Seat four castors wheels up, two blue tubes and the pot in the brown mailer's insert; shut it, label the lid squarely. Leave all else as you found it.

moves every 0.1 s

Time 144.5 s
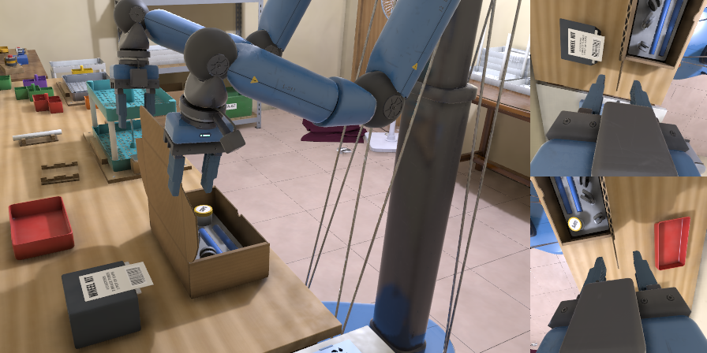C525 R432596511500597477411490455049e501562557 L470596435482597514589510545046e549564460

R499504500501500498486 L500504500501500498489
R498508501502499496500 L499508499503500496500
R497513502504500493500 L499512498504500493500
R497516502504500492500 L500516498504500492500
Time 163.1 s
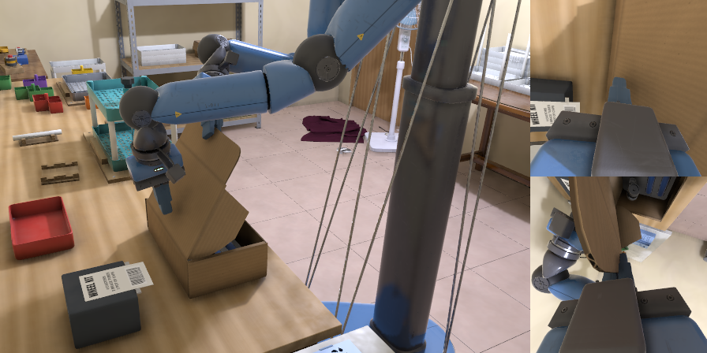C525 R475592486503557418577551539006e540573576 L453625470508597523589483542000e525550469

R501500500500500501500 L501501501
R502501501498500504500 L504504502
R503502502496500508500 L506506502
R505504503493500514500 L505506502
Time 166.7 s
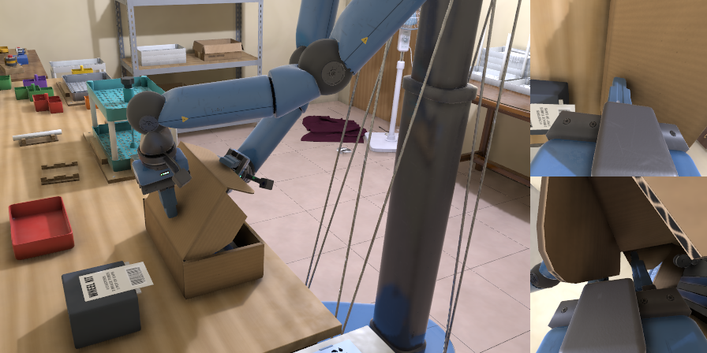C525 R478612487484463408451584475041e530572569 L455627471507597523589484542000e528552469

R493513496507500486500
R495514497509500481500 L503503502
R499512499511500479500
R502510500512500478500 L504503502
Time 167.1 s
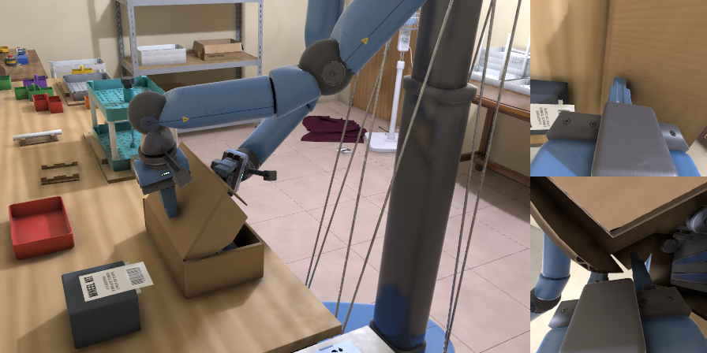C525 R477618487476482404476596488041e537573574 L455628472507597523589484542000e528552470

R504509501511500478500 L504503503
R505508502511500478500 L504504503
R506507503512500478500 L504504503
R507507503512500478500 L504504503
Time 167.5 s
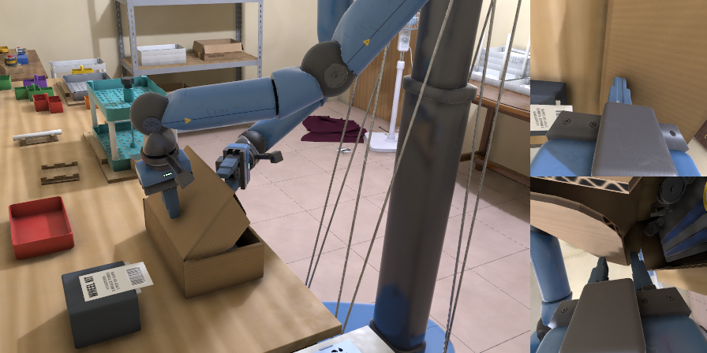C525 R480621488475506403508600504041e548572582 L456628472507597523589484542000e529553470

R508509503512501477500 L504504504
R508511505511501478500 L504505504
R510513506511501478500 L505507504
R511516506511501478500 L506508505
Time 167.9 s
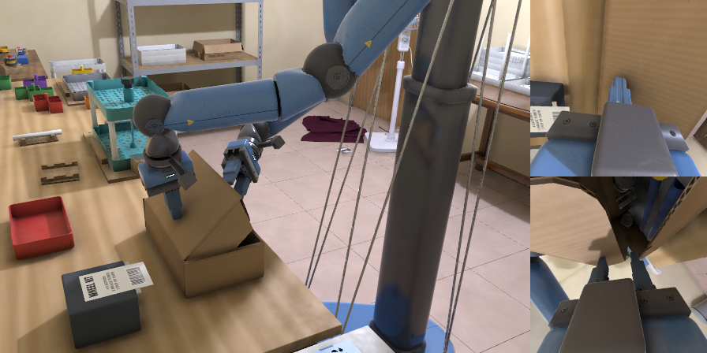C525 R485626490480530407539590520040e554571586 L458630473507597523589484542000e530554470

R511520506511500478500 L506509505
R509521505509500483500 L506509505
R507521504505500490500 L506509505
R505518502502500495500 L505508504
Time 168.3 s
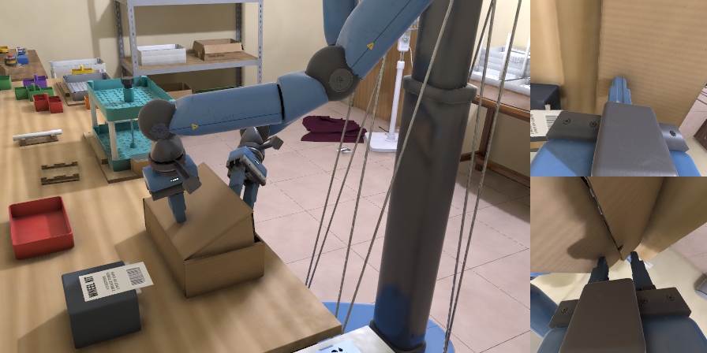C525 R490635493488542410557577529040e554571586 L459632474507597523589484542000e532555471

R503513501 L504506504
R501507501
R500503500 L503504503
hold
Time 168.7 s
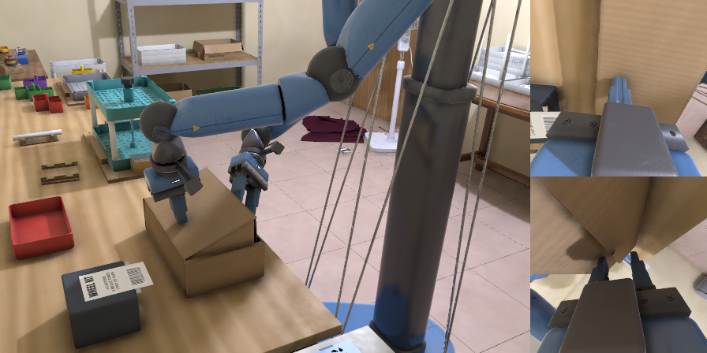C525 R490638493488543410557577529040e554572585 L460633474507597523589484542000e532555471

hold
R499499500
R499494504
R500489510
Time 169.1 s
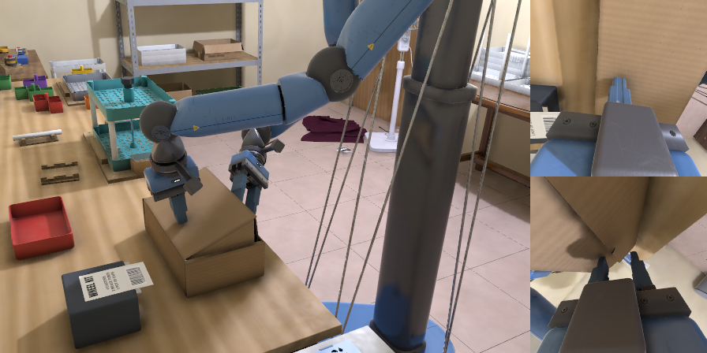C525 R490636495488543410557577529040e555571586 L460633475507597523589483542000e532555471

R500482518
R503479523
R503482519 L503504502
R502487513
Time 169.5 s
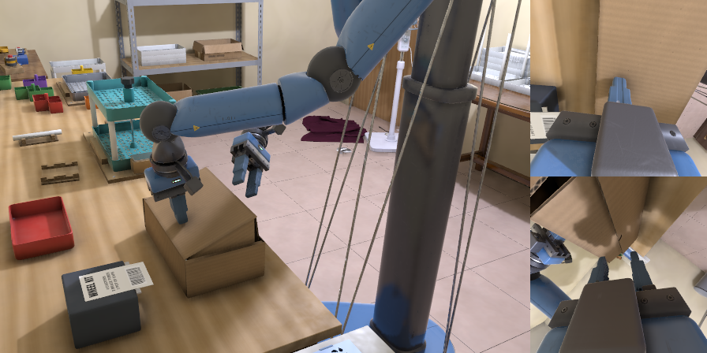C525 R492628503488543410557577529040e563569587 L460633475507597523589483542000e532555471

R501493507 L505506502
L506507503
L507508504
L506508503
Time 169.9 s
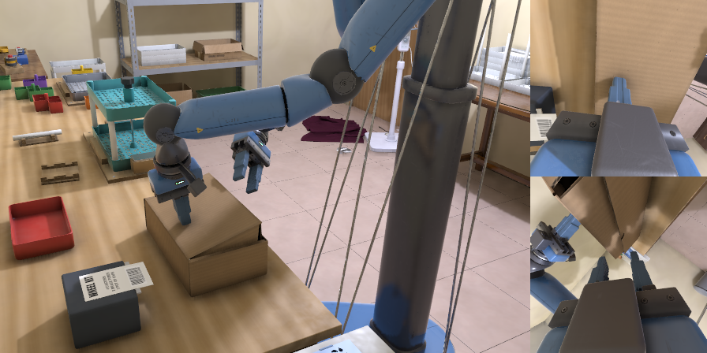C525 R492627504488543410557577529040e565569587 L461634476507597523589483542000e533556472

L505508503
L506508503
L506508503
L506509502
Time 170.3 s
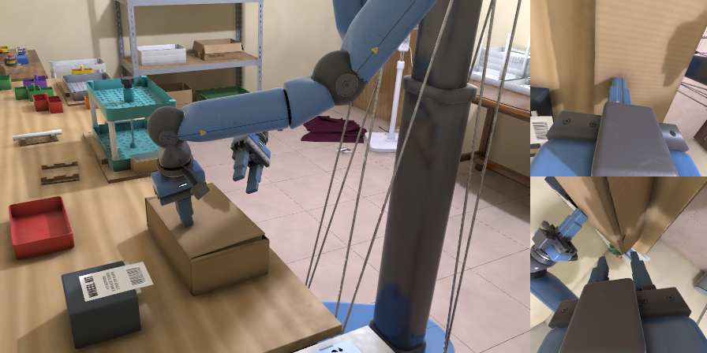C525 R492627504488543410557577529040e565569587 L463636476507597523589484542000e535557472

L504508502
L502506501
hold
hold
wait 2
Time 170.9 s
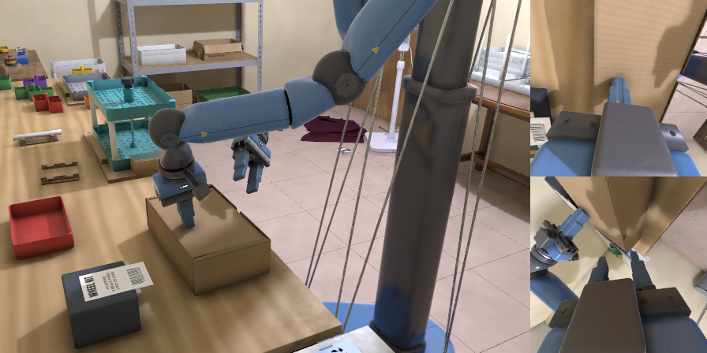C525 R492627504488543410557577529040e565569587 L463636476507597523589483542000e535557472

R498500499
hold
hold
hold
R506500501501498501500 L502497501500500499530
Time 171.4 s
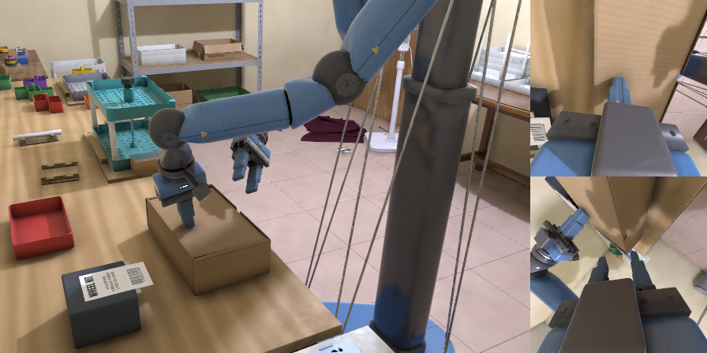C525 R491627504488543410557577529040e565569587 L463636476507597523589483542000e535557472

R513499503501496502500 L501487500501499499500
R520497504500494503500 L500474496503494500500
R524496505500493503500 L502467491506487501500
R521496504500494503500 L504475485511480500500
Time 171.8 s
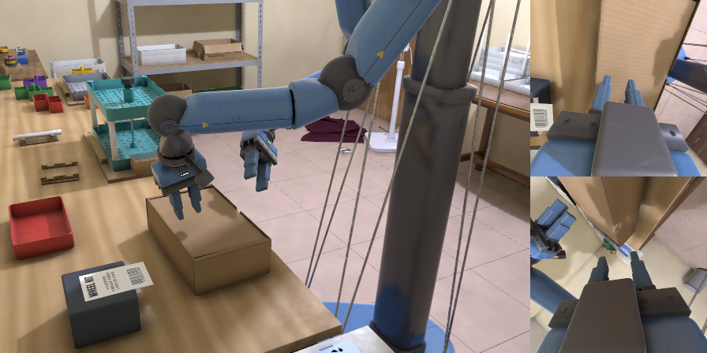C525 R499626506494543410552578534040e569567589 L463627475505596528585481549030e539560471

R515497502500496502500 L504486479514474499500
R508499501 L503492476515471499500
L503493476516471500500
L503493477516471500500
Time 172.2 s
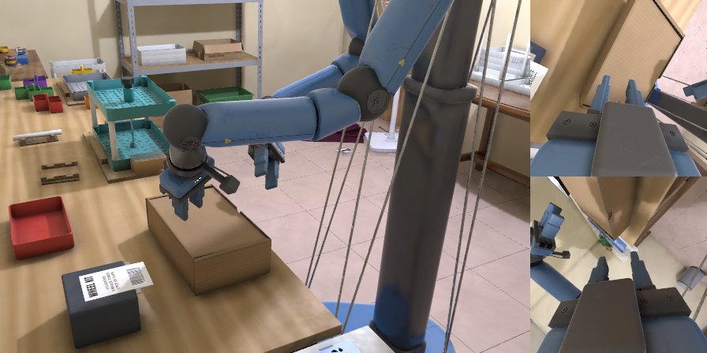C525 R503626507496543410549579536040e571566591 L465622465490587548558466574030e546563464

L504492477516472499500
L504491476516472499500
L504491475516472499500
L504491474516472500500
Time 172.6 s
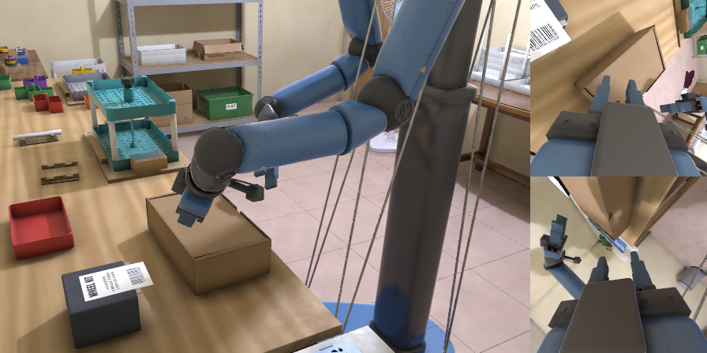C525 R503626507496543410549579536040e571566590 L466619456470576558528449581030e554566460

L505490474517472500500
L505490473518473500500
L504490472518473500500
L505490471518473500500
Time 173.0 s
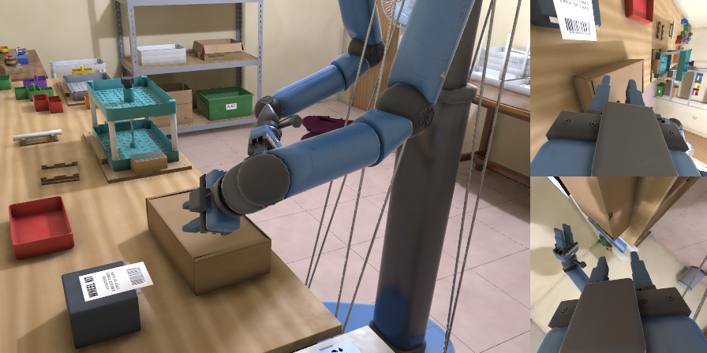C525 R503626507496543410549579536040e571566590 L469614442443558557491426566030e563568459

L506489470518474500500
L507489470519474500500
L507489469519474501500
L507489468519474501500
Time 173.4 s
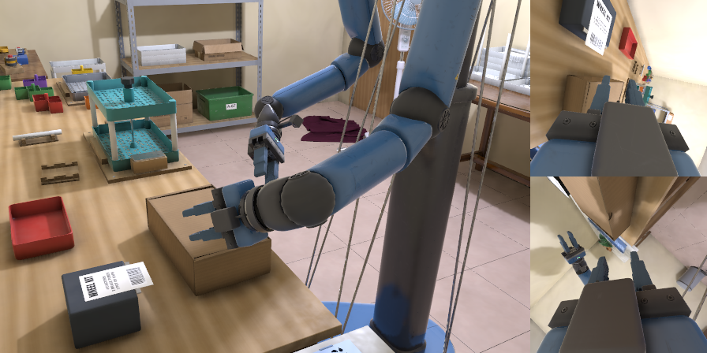C525 R503626507496543410549579536040e571566590 L471609428422543544470411534030e570570461

L508490467519475502500
L508491468519476502500
L508491470518479502500
L506493477514484503500
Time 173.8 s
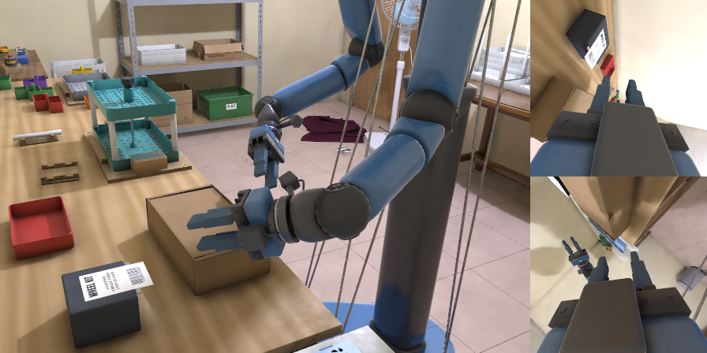C525 R503626507496543410549579536040e571566590 L475605414408531524467406496030e575571463

L505496485509489502500
L503498493
hold
L499500500500500500500
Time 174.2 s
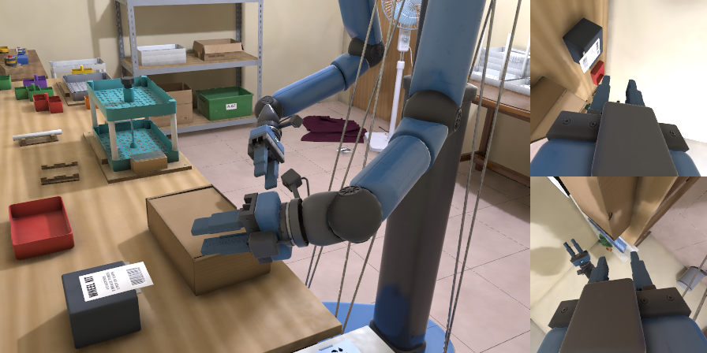C525 R503626507496543410549579536040e571566590 L476604410406528518469406485030e576572464

hold
hold
hold
L501500501
R501499500
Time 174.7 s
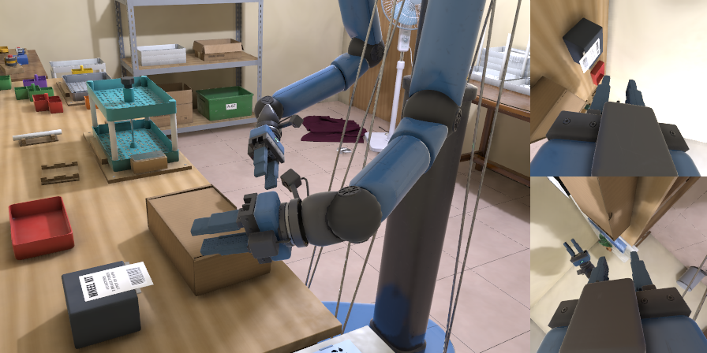C525 R503626507496543410549579536040e571566590 L476604410406528518469406485030e576572464

hold
L500499500
hold
hold
B501495498
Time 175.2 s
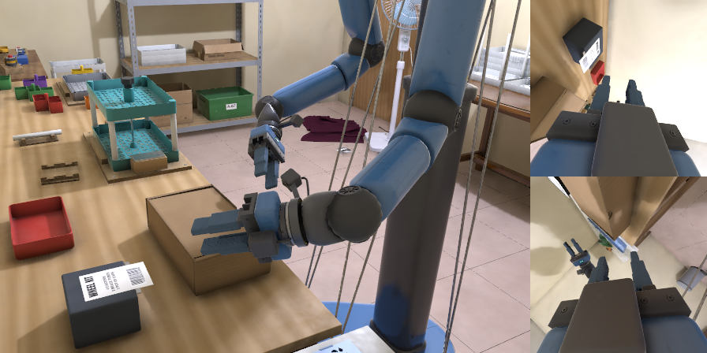C525 R503625507496543410549579536040e571566591 L476604410406528518469406485030e576572464

B505483494
B510469489
B512459485
B512457485
